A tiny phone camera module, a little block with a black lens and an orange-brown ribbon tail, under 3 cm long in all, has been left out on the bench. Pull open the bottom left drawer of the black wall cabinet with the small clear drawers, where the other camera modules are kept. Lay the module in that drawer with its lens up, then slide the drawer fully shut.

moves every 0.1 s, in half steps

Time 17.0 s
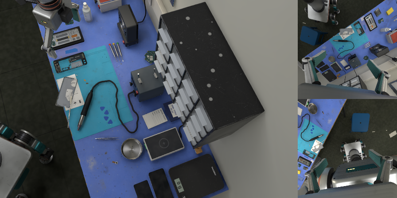C570 R372708285500600500459500409144e333672216 L437702381500600500541500591144e369675413

L500500500500500500460
L504504501501506498460
L512510503506518494460
L524518507511534491460
L537524510517550485473
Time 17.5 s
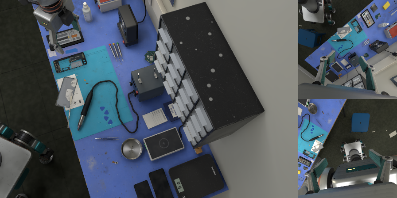C570 R372708285500600500459500409144e333672216 L439704381504600504552495586077e369675413

L547528510520562482500
L553530507522570481500
L555530504524574482500
L557528498526576484500
L557526490527576485500e517520514
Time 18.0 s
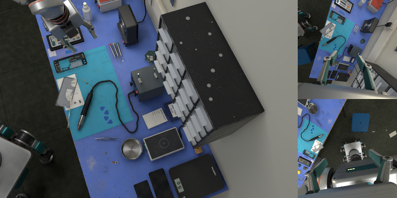C570 R372708285500600500459500409144e333672216 L450710382521597514585475547075e372678416

L557526488529576486500e520520513
L559526484531576487500e520520509
L560524483532576488500e518516505
L559524480536574490500e521514502
L561524478537574491500
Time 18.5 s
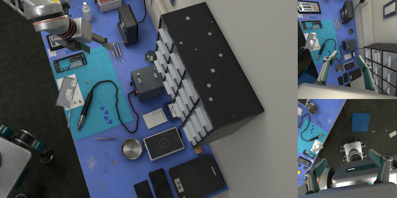C570 R372708285500600500459500409144e333672216 L462714379536591520593464495075e376682417

L563526478539572492500
L566528477541570494500
L572530476542570495500
L578530478545568494500
L585532478548566494500
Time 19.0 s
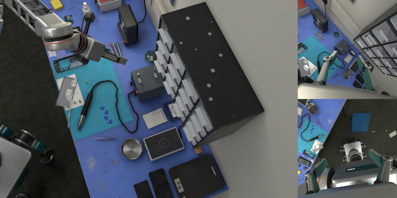C570 R372708285500600500459500409144e333672216 L476720374551583524575471441075e381683415

L593534481551564493500
L597534481550558490500
L597532486547552491500e542518480
L583526491538542490500
L565518496528530490500
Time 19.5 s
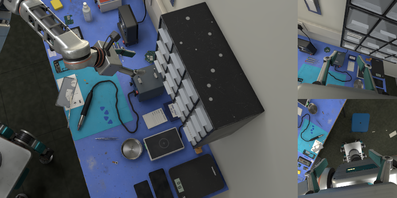C570 R372708285500600500459500409144e333672216 L495727371565571527543495410075e389685409

L543510497517518492500
hold
hold
hold
hold
hold
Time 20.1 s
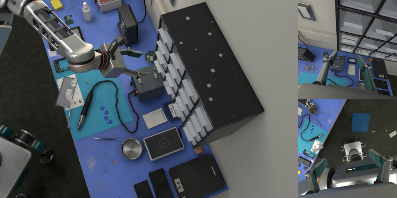C570 R372708285500600500459500409144e333672216 L500728371569567527536500407075e392686409

hold
L507514504
L516530508
L529552515
L537562517
L540564520
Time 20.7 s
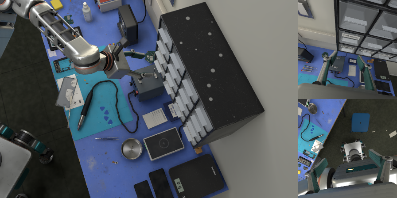C570 R372708285500600500459500409144e333672216 L504735372569567527536500407075e394689409

L540558520
L537548517
L533534515
L527522511
L519514508
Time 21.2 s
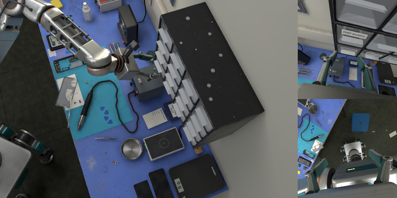C570 R372708285500600500459500409144e333672216 L511744376569567527536500407075e399694409

hold
hold
hold
L501500498498502499474
hold
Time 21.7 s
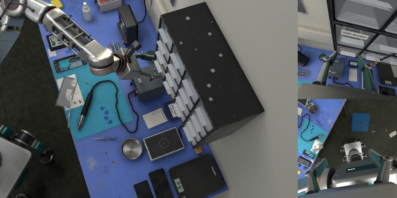C570 R372708285500600500459500409144e333672216 L513745376569567527536500407075e400695409

L500500500
L500500500500500500500
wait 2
L498500499500500500493
L489500495500500500504
L477500492
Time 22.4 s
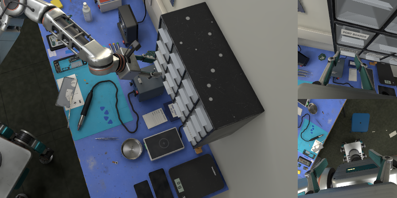C570 R372708285500600500459500409144e333672216 L512745376570567526535500406055e399695409

L463500487
L452500482
L438500477
L425500471e473488518
L413500468e470486519
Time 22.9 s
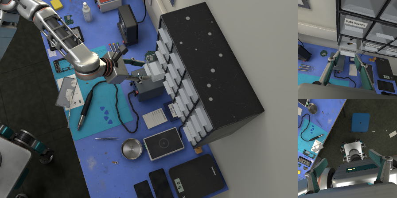C570 R372708285500600500459500409144e333672216 L500745372570566526535500406055e395693412

L411500467e470486516
L419500470e472484513
L432500476e477486509
L450500481e485490504
L467500488
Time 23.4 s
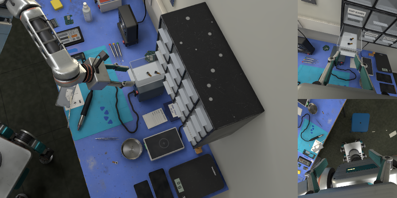C570 R372708285500600500459500409144e333672216 L487745366570566526535500406055e389690415

hold
L494500498500500500517
hold
hold
hold
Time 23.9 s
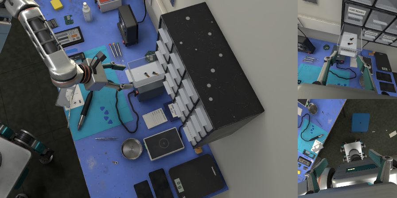C570 R372708285500600500459500409144e333672216 L484745366570567526535500406072e389690415

hold
hold
L481500492
L463504480500502500464
L451524458501508503500
L452546436500514507500
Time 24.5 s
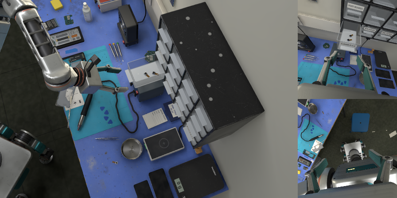C570 R372708285500600500459500409144e333672216 L479747361570567525533500406068e388689415

L462572417499522512500
L475586406498526513500
L481594400498530513500
L482596398498530513500
L480598397497532515500
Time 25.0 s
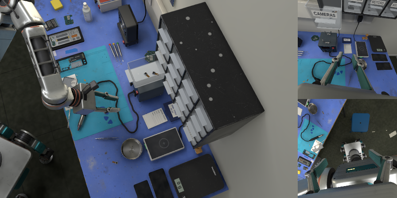C570 R372708285500600500459500409144e333672216 L474765342567573512515502401036e396690408

L480598397497532515500
L482598398497532515500
L482598398497532515500
L483598397497532515500e557542447
L485598398498532513500e560552444
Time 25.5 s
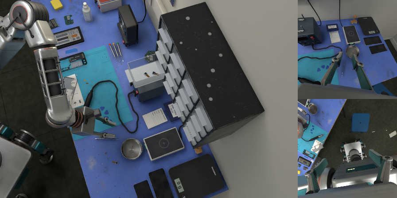C570 R372708285500600500459500409144e333672216 L470786321560580497493502400036e408696397

L487602402498530513500e562568450
L492606408498530513500e559572448
L498612417499528512500e557574447
L506616427499526512500
L511608440500522510500
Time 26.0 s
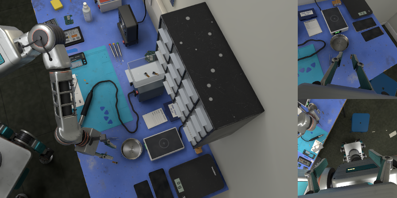C570 R372708285500600500459500409144e333672216 L469808303551585487473501404036e420710385

L514594451500518507500
L511572466499514504500
L508552477501510503500
L506530487
hold
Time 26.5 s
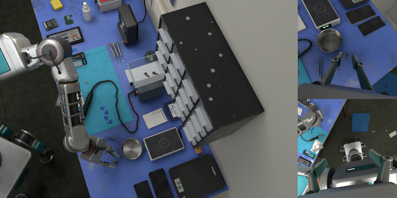C570 R372708285500600500459500409144e333672216 L471821296547587483466500406036e425718377

hold
hold
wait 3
L500502500500498500485
L504504498500492500500
L507508497500488500500
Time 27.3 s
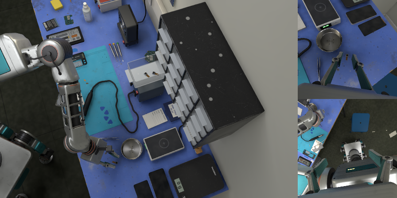C570 R372708285500600500459500409144e333672216 L471822296547587484468500405029e425719376

L508510496498486499500
L509512497498486499500
L509512497
L509512497
L507512497
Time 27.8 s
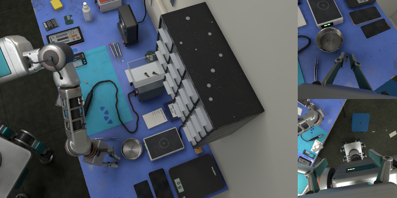C570 R372708285500600500459500409144e333672216 L473824296548587487475500403021e426721373

L507512497
L506514499
L504514498e504516498
L501516498e503514502
L500514500e504516498
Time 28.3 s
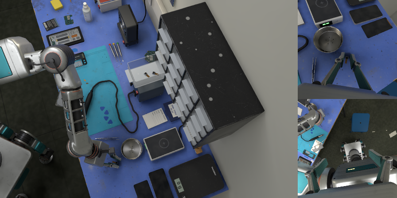C570 R372708285500600500459500409144e333672216 L474827295548587487475500403021e427723372

L500514500e503512499
L500500500
hold
hold
hold
hold
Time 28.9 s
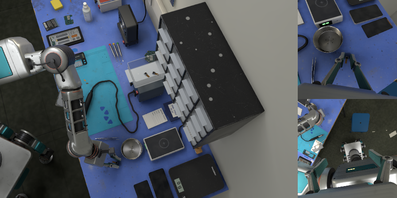C570 R372708285500600500459500409144e333672216 L474827295549586487475500403021e427724372

hold
L502502501
L502504501500500500488
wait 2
L500504500
L498500499
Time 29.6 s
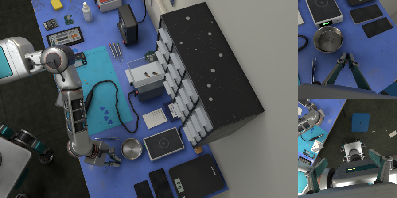C570 R372708285500600500459500409144e333672216 L474827295549586487475500403010e427724373

L494490501
L488474504
L477450506
L468436508
L471436507
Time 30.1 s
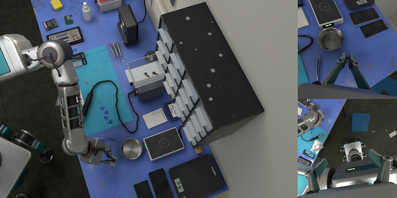C570 R372708285500600500459500409144e333672216 L470821296549586487475500403010e425719375

L482448505
L492468502
L497484501
hold
hold
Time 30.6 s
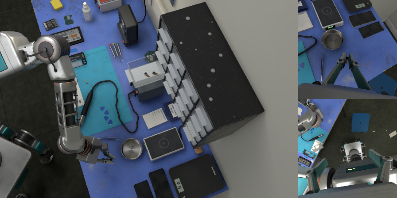C570 R372708285500600500459500409144e333672216 L468814297549586487475500403010e423715377

hold
L502480508500496500500
L503458517500492500500
L505428528500488500500
L508406539500484500500e472454541
L508390549500482500500
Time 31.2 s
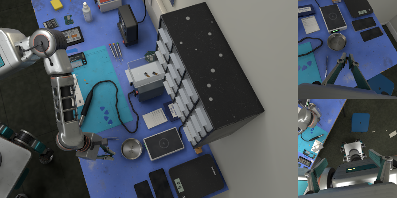C570 R372708285500600500459500409144e333672216 L469806300549586489479500402010e421709381

L509382559502478501500
L512382568502478501500
L514386579502476501500
L516392588502476501500
L517394593500476500500e451466561
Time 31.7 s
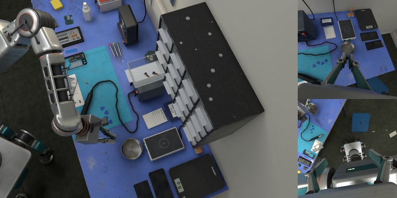C570 R372708285500600500459500409144e333672216 L471782313550586497494500400010e411699393

L517396593500476500500e455476559
L516396595502476501500
L516398595502478501500
L517398596502478501500
L516398595502476501500
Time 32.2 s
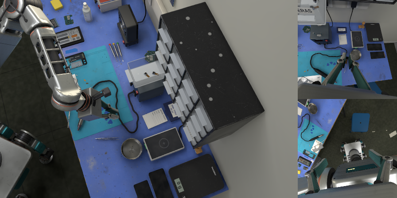C570 R372708285500600500459500409144e333672216 L474761333550587504510499401010e401693405

L517396596503476499500
L518396594503476499500
L518398594503478499500e463476516
L524402593502478501500
L534412593502478501500
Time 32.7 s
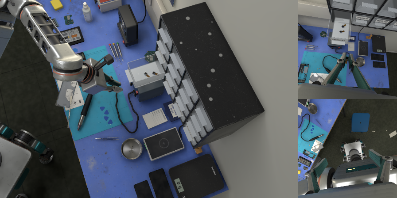C570 R372708285500600500459500409144e333672216 L478739353548587513526500403010e393688410

L553434582501482498500
L572458568501488498500
L586486555
L589504543
L574522530
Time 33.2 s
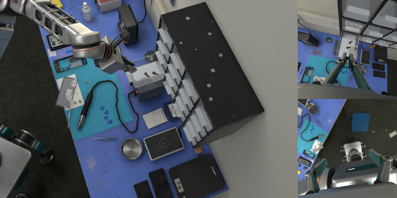C570 R372708285500600500459500409144e333672216 L493729369546587517535500406010e395687405

L550536519
L529550510e520528509
L517560507e518532517
L515568506
L514570505
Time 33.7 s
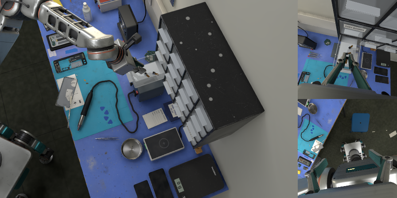C570 R372708285500600500459500409144e333672216 L500739372546587518535500407010e400693406

L509560504
L505546503
L502532501
L500522500
hold
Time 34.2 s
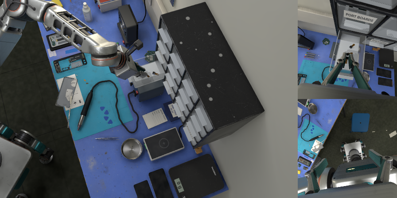C570 R372708285500600500459500409144e333672216 L501749372547587518535500406010e401696408

L500506500500500500510
hold
hold
hold
hold
hold
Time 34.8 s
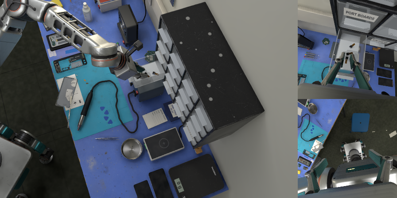C570 R372708285500600500459500409144e333672216 L501749372547587518535500406020e401697408

L498480499
L494458498
L483426493
L472408488
L458406484502500494500e468460498
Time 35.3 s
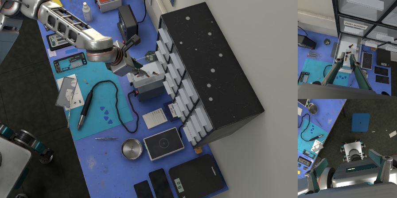C570 R372708285500600500459500409144e333672216 L498737371547586518535500406020e399692406

L450420481506500487500e461468512
L440450479510500475500
L433476474514500466500
L430498475515500460500
L435510475514500461500
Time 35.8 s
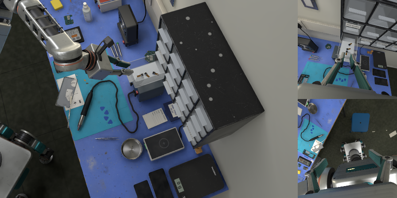C570 R372708285500600500459500409144e333672216 L485729366564573524535500406021e389688413

L455532481510500471500
L480554491507500483500
L508560503
L529548510502500497500
L545528516
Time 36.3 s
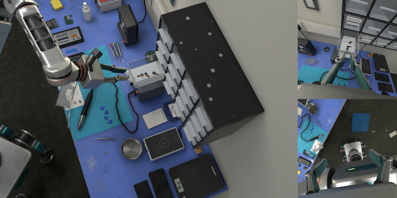C570 R372708285500600500459500409144e333672216 L483738365572564527535500406020e388690416

L555514523
L571506527
L584504533
L595504535e536522486
L594500537500500500500e536522483
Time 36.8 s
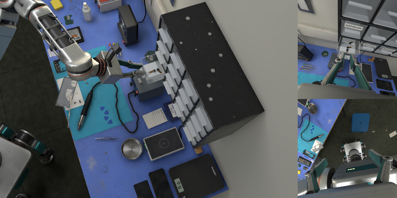C570 R372708285500600500459500409144e333672216 L500740371571565527536500407020e394694414

L580498532e533520484
L563498525
L546500517
L534500511
L527500511
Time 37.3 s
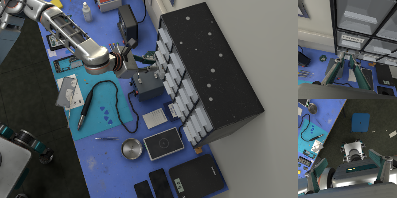C570 R372708285500600500459500409144e333672216 L511740376571565527536500407021e399697411

L522500507
L515500506
hold
hold
hold
hold
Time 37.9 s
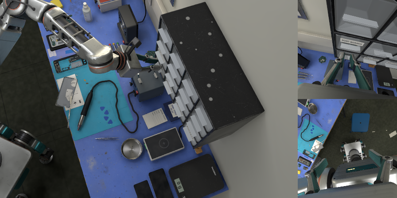C570 R372708285500600500459500409144e333672216 L514740377571564527535500407020e400697410

L480494494
L460486485500500500540
L433468474500500500540
L413452468500500500540
L404442464500500500540
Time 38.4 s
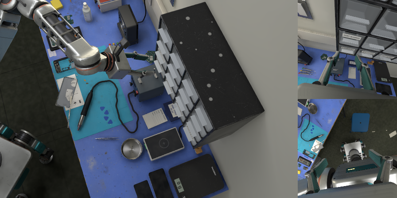C570 R372708285500600500459500409144e333672216 L503734373572564527535500406061e396694412

L404440464499500502531
L419446470
L436458476501498503500
L461474486
hold
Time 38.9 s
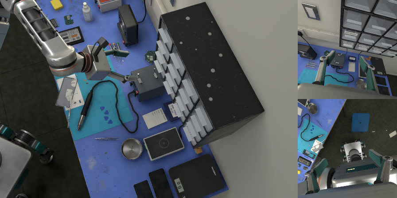C570 R372708285500600500459500409144e333672216 L489725367572564527536500407090e387687414

L494496498
hold
hold
hold
hold
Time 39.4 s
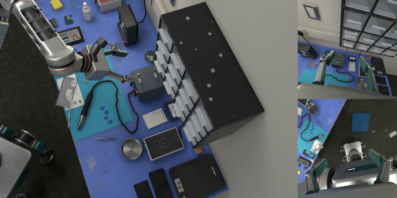C570 R372708285500600500459500409144e333672216 L488725367571565527536500407090e387686413

hold
hold
hold
hold
hold
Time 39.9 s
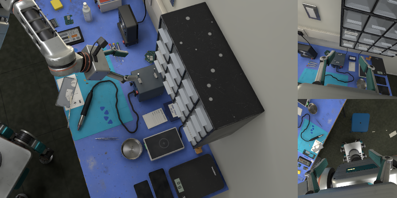C570 R372708285500600500459500409144e333672216 L488725367571565527536500407090e387686413

done
